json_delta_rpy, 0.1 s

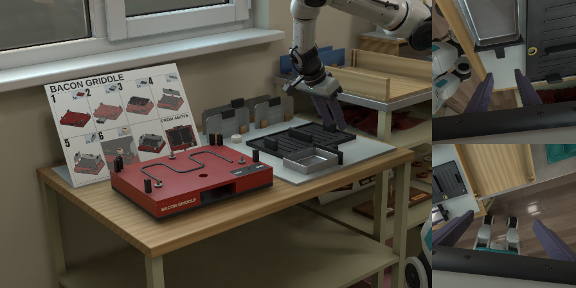R 440 9 457, 0 0 -100, 0 -100 0, 128. L 283 363 114, 19 -44 -88, 92 39 1, 46. Base. Camera -1424 1049 698, 93 -18 -33, -21 -98 -4

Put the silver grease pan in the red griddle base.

{"left": {"position": {"x": -0.1, "y": -0.7, "z": -8.8}, "rotation": {"roll": -0.6, "pitch": 0.0, "yaw": 0.3}}}
